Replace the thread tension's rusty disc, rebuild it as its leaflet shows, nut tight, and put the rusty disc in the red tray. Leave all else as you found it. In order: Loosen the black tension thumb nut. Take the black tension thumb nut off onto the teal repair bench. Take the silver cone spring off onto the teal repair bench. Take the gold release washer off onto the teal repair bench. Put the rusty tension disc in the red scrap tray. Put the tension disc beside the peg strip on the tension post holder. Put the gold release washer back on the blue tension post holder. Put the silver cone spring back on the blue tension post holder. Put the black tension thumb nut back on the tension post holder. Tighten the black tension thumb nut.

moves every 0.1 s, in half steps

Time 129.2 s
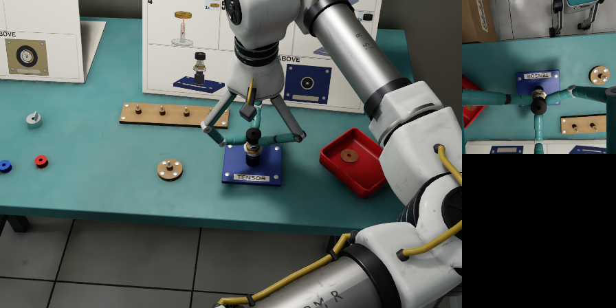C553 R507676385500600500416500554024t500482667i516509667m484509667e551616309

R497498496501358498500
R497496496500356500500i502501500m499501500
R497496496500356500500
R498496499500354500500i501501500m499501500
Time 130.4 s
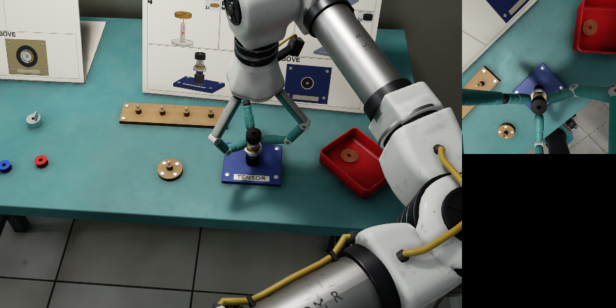C553 R507676385500600500532500405029t500479667i519510667m481511667e551616309

R498496499500354500500
R499498497500354500500
R497496496500356500500
R497498496500356500500
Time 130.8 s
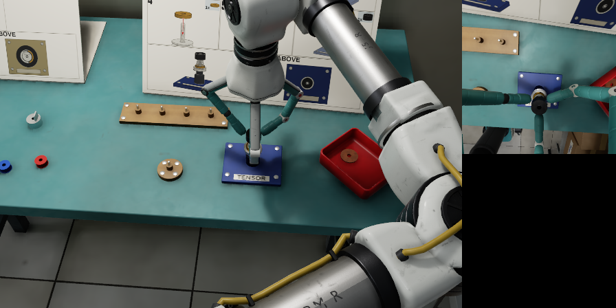C553 R507676385500600500591500459029t500479667i519510667m481511667e551616309

R499496497500356500500
R498498499500354500500e501498498
R498496499500354500500
R496496498500354500500
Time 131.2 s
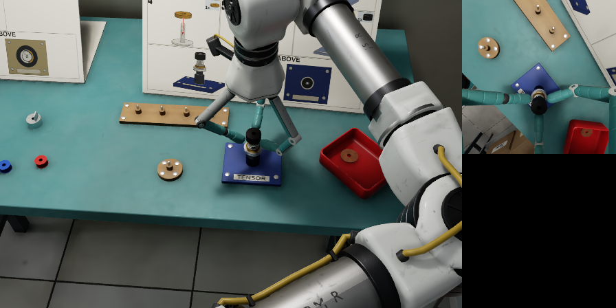C553 R507676385500600500592500539029t500479667i519510667m481511667e551616309

R497496496500354500500
R499498497500354500500
R499498497500356500500
R499496497500356500500e501498498
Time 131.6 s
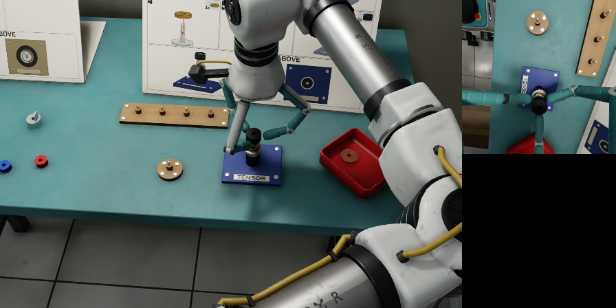C553 R507676385500600500533500594029t500479667i519510667m481511667e551617309

R496496498500378500500t500504500i496498500m504498500
R496496498500420500500
R496498498500460500500t500504500i496498500m504498500
Rt500499500i496498500m500500501
